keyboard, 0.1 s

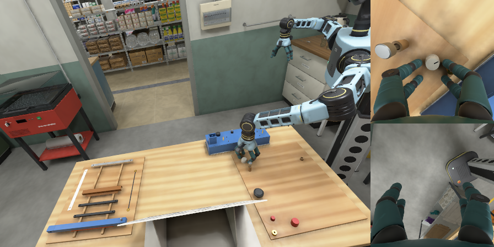R 635 531 1388, 0 100 0, 58 0 -81, 112, tips 19 -66 131, 19 66 131, -19 66 131, -19 -66 131. L 207 745 658, 0 100 0, -70 0 72, 37, tips 19 27 131, 19 -27 131, -19 -27 131, -19 27 131. Base. Camera 770, -9 60 80, 99 14 0

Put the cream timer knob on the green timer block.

L> x21 thumb 0 -4 0 index 0 3 0 middle 0 3 0 ring 0 -3 0
